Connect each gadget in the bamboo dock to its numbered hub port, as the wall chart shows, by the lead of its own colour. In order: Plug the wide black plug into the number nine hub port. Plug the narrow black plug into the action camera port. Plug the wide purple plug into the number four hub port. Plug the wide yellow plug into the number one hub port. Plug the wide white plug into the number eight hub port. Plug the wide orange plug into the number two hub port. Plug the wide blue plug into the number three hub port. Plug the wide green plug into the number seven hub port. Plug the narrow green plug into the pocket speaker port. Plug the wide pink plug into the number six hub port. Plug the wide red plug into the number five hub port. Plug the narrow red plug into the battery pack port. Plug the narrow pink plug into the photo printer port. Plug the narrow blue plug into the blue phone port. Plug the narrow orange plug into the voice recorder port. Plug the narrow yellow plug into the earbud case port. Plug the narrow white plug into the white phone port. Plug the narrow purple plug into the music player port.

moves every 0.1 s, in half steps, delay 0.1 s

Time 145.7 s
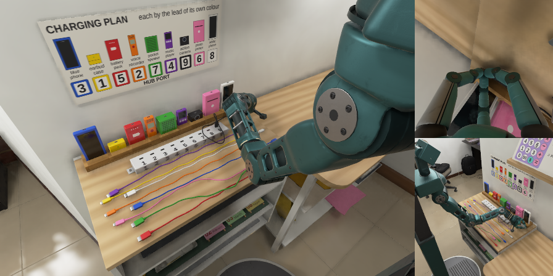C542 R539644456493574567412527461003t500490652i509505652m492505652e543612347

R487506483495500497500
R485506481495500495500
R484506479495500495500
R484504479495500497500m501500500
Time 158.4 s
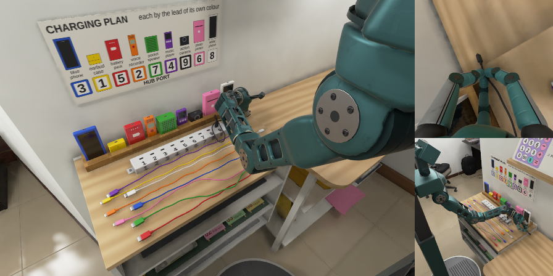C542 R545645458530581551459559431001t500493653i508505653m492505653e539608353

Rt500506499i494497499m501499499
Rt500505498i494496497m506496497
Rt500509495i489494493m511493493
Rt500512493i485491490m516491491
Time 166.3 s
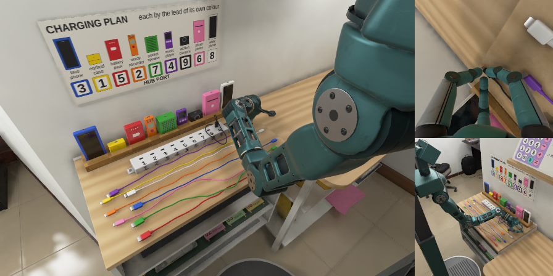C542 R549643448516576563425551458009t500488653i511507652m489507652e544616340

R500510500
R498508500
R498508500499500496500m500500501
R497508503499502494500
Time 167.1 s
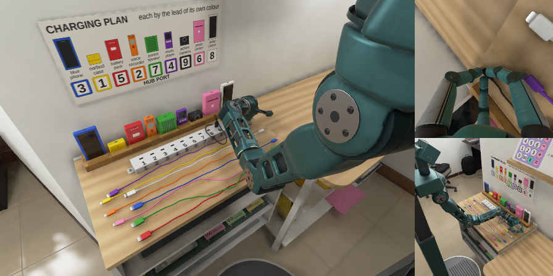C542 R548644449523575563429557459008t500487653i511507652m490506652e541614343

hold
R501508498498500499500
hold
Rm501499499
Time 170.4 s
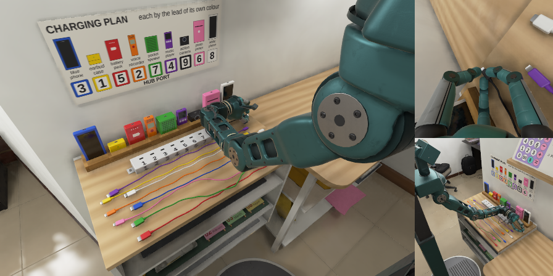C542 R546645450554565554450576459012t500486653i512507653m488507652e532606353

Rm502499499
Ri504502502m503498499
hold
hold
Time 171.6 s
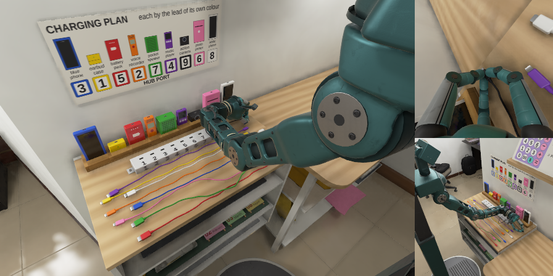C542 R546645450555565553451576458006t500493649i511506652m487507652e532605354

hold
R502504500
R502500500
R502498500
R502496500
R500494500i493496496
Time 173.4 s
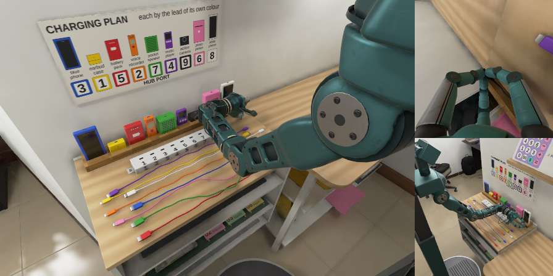C542 R541638453541557571426566489003t500493649i510506652m491505650e532607351

R487504507523504519500
R489506507516504514500
R493506506511502510500
R497502503505502505500
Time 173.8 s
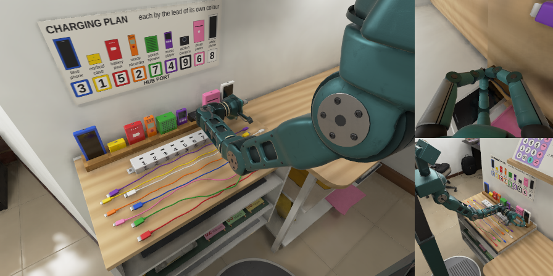C542 R537638455536549579417556503003t500493649i510506652m491505650e530606352

hold
R500500500
hold
hold
R499502502
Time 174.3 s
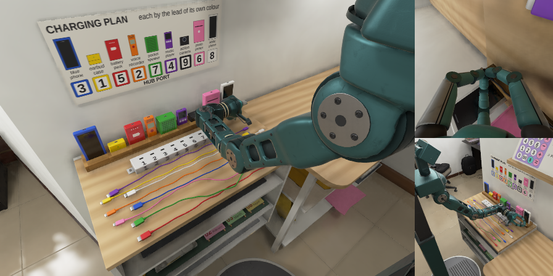C542 R537638455536549580416554505003t500493649i510506652m491505650e530606352

hold
R497504503
R497504503
R499504502
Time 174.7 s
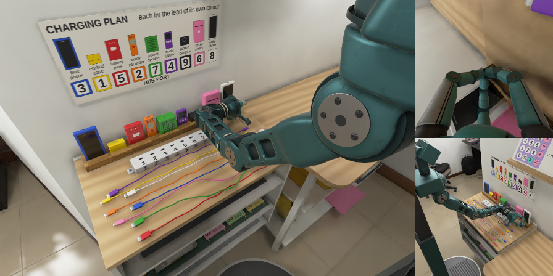C542 R537639456536549580416554505003t500493649i510506652m491505650e530605353

R499504502
R499504502
R497504503
R497502503
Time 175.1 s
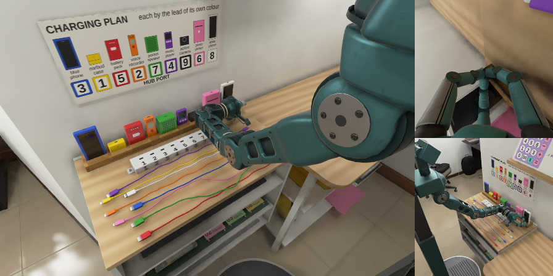C542 R536640457536549580416555505003t500493649i510506652m491505650e529604354

R497502503
R497504503
R497504505
Ri493496496
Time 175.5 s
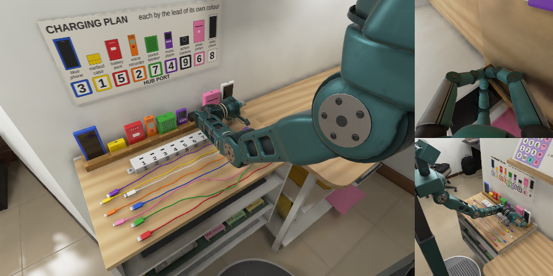C542 R536640457536549580416555505003t500493649i511506652m492505650e529603355

Rt500501500
hold
hold
R499498502t500498501i496498498m501500500
R498496500498498499500t500497501i497498498m500500501
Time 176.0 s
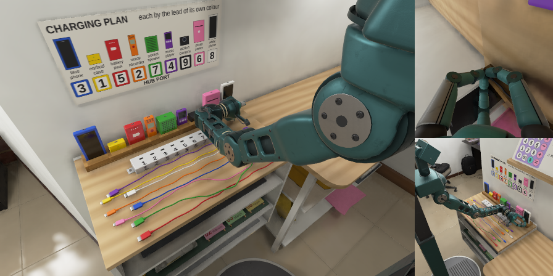C542 R536640457536549580416555505003t500493650i511506652m492505650e528603355

R498494500t500495503i500500501m497502503
R500492500498500499500
R500492500497500497500
R500492500495500497500i498499500
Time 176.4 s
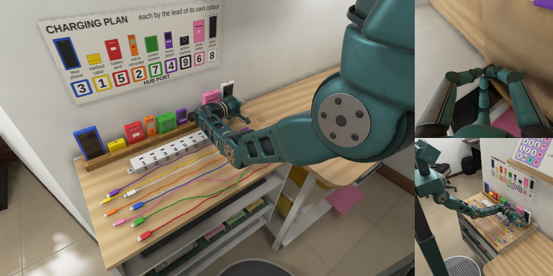C542 R536639457537550579417556503009t500488653i512507653m489506653e529604354

R498494500
R499498502500500500500
R499500502500500498500
R499504502497500497500
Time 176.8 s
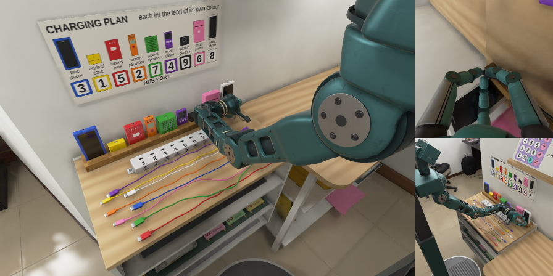C542 R536638457537551578418557502008t500488653i511506653m489506653e529604355

R499504502m500500499
R499502502498500500500i500500499
hold
Rm501500500
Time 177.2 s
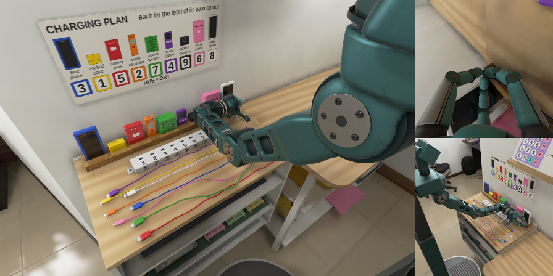C542 R536639457538552577418558501008t500488653i510506652m489506652e528603355

hold
hold
R501502504500496500500t500497500i503502501m498501500
R501504506500490500500m497502500
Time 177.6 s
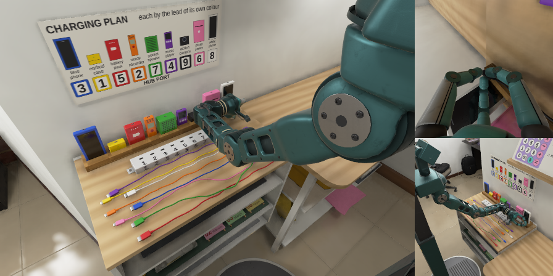C542 R536639457537552577418558501008t500488653i511506652m489506652e528603355

R501504506500488500500i504502501
R500504506502488501500
R499504504505488503500i502501500
R499504504508490506500
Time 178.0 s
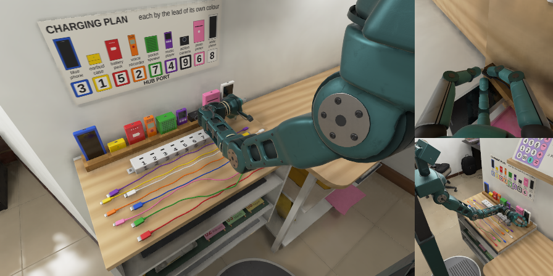C542 R536639458531552580418557494015t500485653i514508652m486508652e531606352

hold
hold
R497502505502498501500
hold
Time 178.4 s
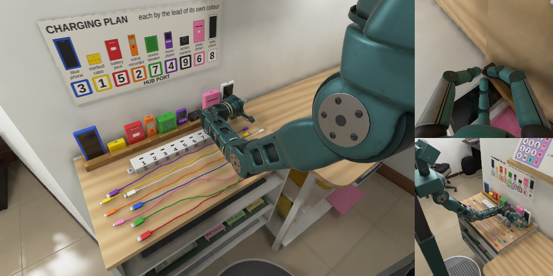C542 R537639458527550582417556493015t500485653i514508652m486508652e533608350

hold
R497500503i500500502
R498498500500500500500
R498496500
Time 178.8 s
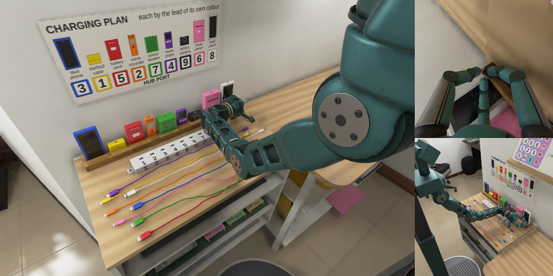C542 R537639458526550583417555493016t500485653i515508653m486508652e533608350

hold
R500498502
R500496502i498499499
hold
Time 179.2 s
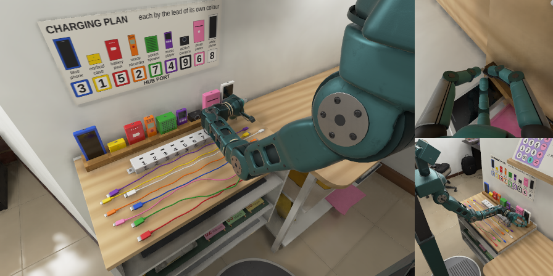C542 R537638457526550583417555493016t500485653i515509654m486508652e533609349

hold
Ri497498499
R499500502
Ri497498499
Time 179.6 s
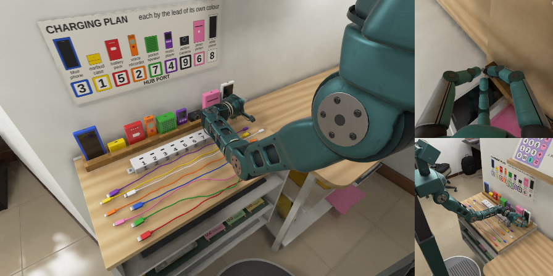C542 R537638457526550583417555493016t500485653i515508653m486508652e533609349

hold
R499498502i498499499
R499496502i498499498
Ri498499498
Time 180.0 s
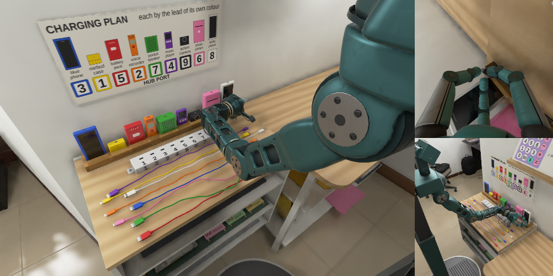C542 R537638457526550583417555493015t500485653i514508653m486508652e533609349

R499498502i498499499
hold
Ri500500501
hold
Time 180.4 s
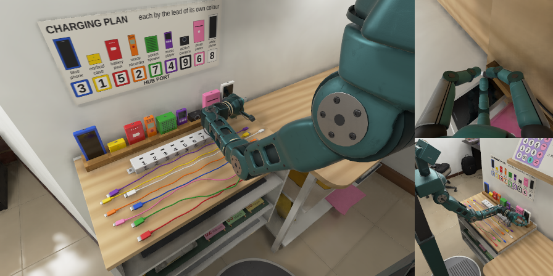C542 R536637458526550583417555493013t500485653i511507651m486508652e533609349

Ri501501501
Ri502501501
R500502500500496500500
R500502502499484502500i503501501
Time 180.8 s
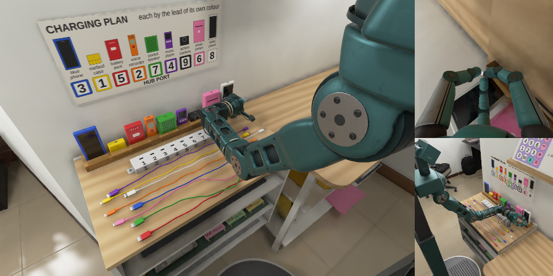C542 R536637458526550583417555493013t500485653i512507652m486508652e533609349

R500500502497474503500
R498500500496468501500
R498502500496466499500i503502502
R498502500496466499500
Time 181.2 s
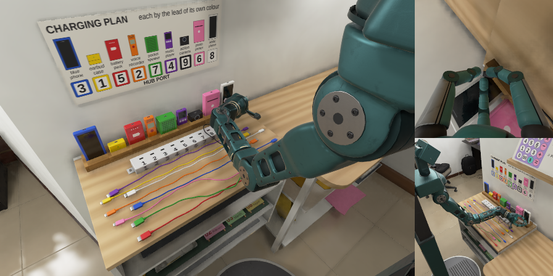C542 R536637458509552585420554475014t500485653i512507652m486508652e538613343

R498502500496472499500i504502502
R496502501498484499500
hold
hold
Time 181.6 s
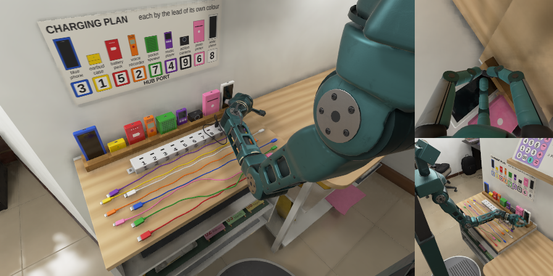C542 R536637457496554584426554461015t500485653i514508653m486508652e543616339

R499502502
hold
hold
R499504502500494500500t500501500i499500500m501500500
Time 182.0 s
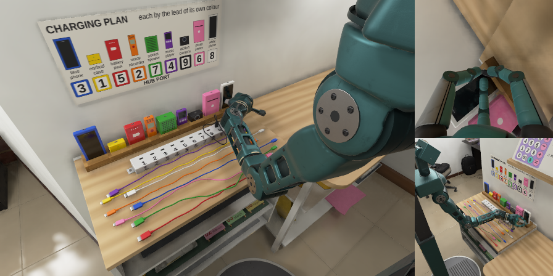C542 R536637457495554584426554461015t500485653i514508653m486508652e543616339

R500504502500488500500t500505498i495497498m505497498
R502506501500488500500t500506497i493496496m507496496
R502504500500488502500i493496497m507496497
R502500500500490502500t500503499
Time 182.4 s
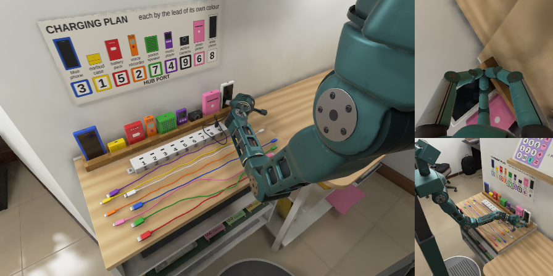C542 R536638457489554583429554455007t500490651i510506651m489506651e545617337

R504500499500494500500
hold
hold
hold
R500500500496494493500
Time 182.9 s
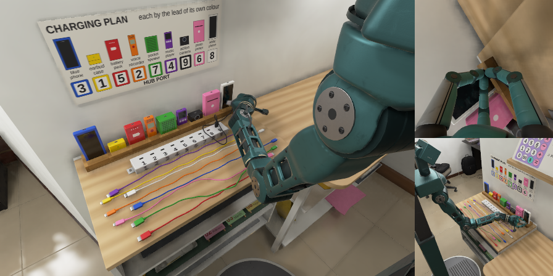C542 R536638457485554583431554452005t500491650i510506651m490506651e546617336

R500500502490490486500
R500500502488488485500
R500500502488488485500
R502502501488488485500
